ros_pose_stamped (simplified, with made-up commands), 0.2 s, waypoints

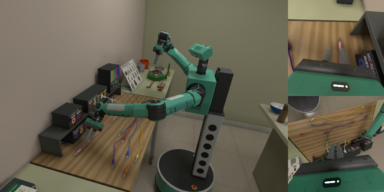R 411 92 452, 15 34 -93, 0 94 35, 5. L 674 669 72, 15 69 -71, 98 -22 0, 28. Base. Camera 173 1435 785, 20 -89 -42, -96 -25 8
right_pose: {position: {x: 0.4107, y: 0.0918, z: 0.4522}, orientation: {x: 0.015, y: 0.982, z: 0.175, w: 0.074}}
right_gripper: {position: 0.0053}
left_pose: {position: {x: 0.6738, y: 0.6694, z: 0.0724}, orientation: {x: -0.721, y: -0.579, z: -0.297, w: 0.238}}
left_gripper: {position: 0.0280}
base: {forward: 0.0000, left: 0.0000, turn_left: 0.000}

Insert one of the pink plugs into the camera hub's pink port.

right_pose: {position: {x: 0.4100, y: 0.0919, z: 0.4524}, orientation: {x: 0.015, y: 0.982, z: 0.175, w: 0.074}}
right_gripper: {position: 0.0077}
left_pose: {position: {x: 0.6930, y: 0.6703, z: 0.0516}, orientation: {x: -0.706, y: -0.597, z: -0.292, w: 0.245}}
base: {forward: 0.0001, left: 0.0000, turn_left: 0.000}
